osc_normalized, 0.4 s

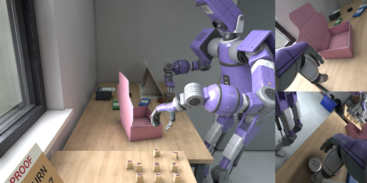R 199 -399 43, 7 -1 -100, 22 97 1, 77, tips 15 0 124, 21 93 125, 4 93 125, -13 93 121. L 560 218 143, 8 -13 -99, -53 84 -15, 32, tips 15 -23 125, 21 -70 126, 4 -70 125, -12 -71 122. Base. Camera 945 968 569, -32 -90 -31, -95 33 2

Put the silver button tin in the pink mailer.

[-0.007, 0.000, -0.091, -0.004, 0.018, 0.000, -0.61, 0.000, 0.000, 0.000, 0.000, 0.000, 0.000, 0.000, 0.000, 0.000, 0.000, 0.000, 0.000, 0.000, 0.000, 0.000, 0.000, 0.000, 0.000, 0.32, 0.000, 0.000, 0.000, 0.000, 0.000, 0.000, 0.000, 0.000, 0.000, 0.000, 0.000, 0.000, 0.000, 0.000, 0.000]
